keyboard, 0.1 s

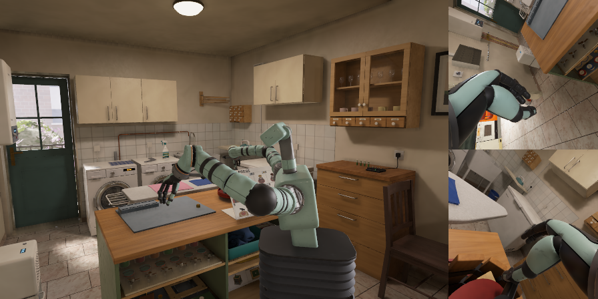R 92 399 2072, 5 96 29, 32 -29 90, 66, tips 12 1 105, 17 79 106, 3 79 105. L -215 304 942, -25 93 -25, 72 1 -69, 15, tips 13 -26 105, 17 -54 105, 4 -53 105. Base. Camera 1474, 0 12 99, 100 1 0

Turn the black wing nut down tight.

R> d1 L> x1
